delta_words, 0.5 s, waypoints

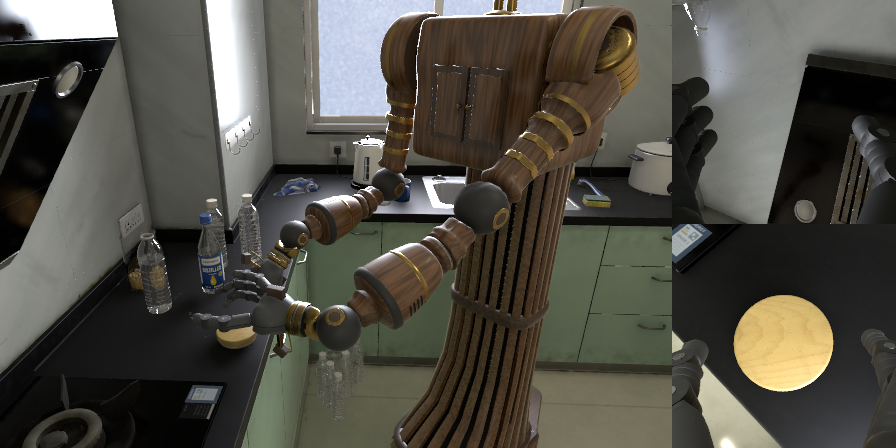R -237 652 977, -55 68 -49, -67 0 75, 123, tips 0 -72 145, 23 100 131, 0 69 147, -23 101 131. L -215 468 743, -93 0 38, -38 -1 -93, 111, tips 0 65 145, 23 -64 146, 0 -64 147, -23 -63 147. Camera 714, 0 39 92, 100 1 0

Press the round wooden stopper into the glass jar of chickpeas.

R left 10 down 36 near 10 tipaway 0 close 11t500506501i500502498m500491502r500501499 L down 1 tipaway 0 open 1t500501500i500499500m500500500r500500500
